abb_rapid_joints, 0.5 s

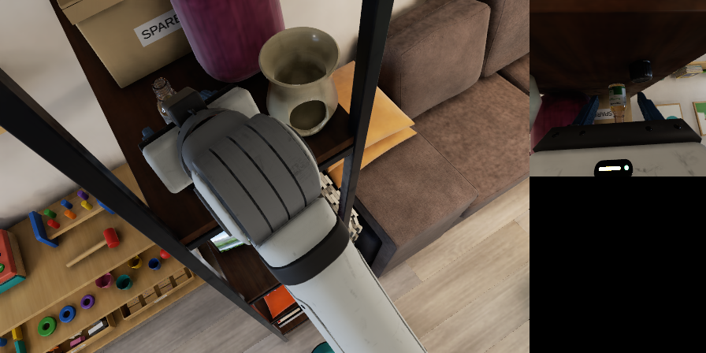R joints -53 0 51 -2 73 2, 359 383 1670, 53 64 -56, -77 63 0, 70. Torso joints 561. Camera 138 176 2023, 41 22 -88, 24 -96 -13
MoveAbsJ [-52.7,-0.1,51.0,-1.7,72.9,1.7], vmax, fine, tool0;
g_MoveTo 70.0;
Set_torso [560.8];

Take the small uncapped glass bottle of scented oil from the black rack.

MoveAbsJ [-52.4,1.8,50.9,-1.3,71.1,1.6], vmax, fine, tool0;
g_MoveTo 58.0;
